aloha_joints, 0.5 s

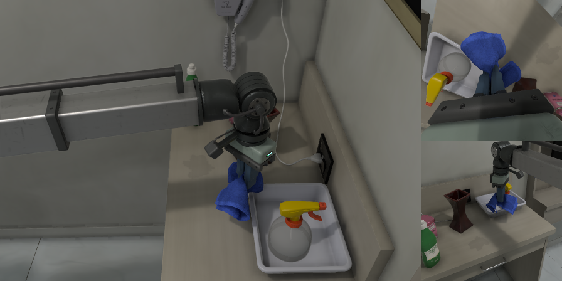R joints 54 92 114 210 0 -92 -35, 531 -669 814, 0 -1 -100, 33 95 -1, 7. Camera -28 -860 1444, 67 33 -66, 45 -89 1
[0.946, 1.609, 0.114, 0.210, -0.006, -1.606, -0.615, 0.08]

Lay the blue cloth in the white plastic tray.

[0.939, 1.607, 0.136, 0.231, -0.066, -1.597, -0.280, 0.08]
